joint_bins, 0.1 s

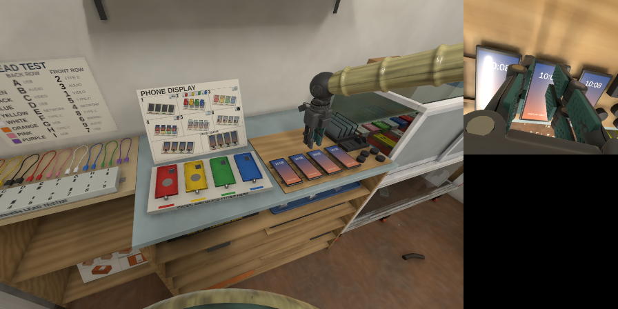R joints 136 40 33 102 -66 -67 23, 758 -329 939, 4 -13 -99, 30 -95 14, 26. Torso joints 534. Base. Camera 135 0 1391, 76 0 -65, 1 -100 0

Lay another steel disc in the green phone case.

126 134 128 121 129 125 115 59 128 128 128 128
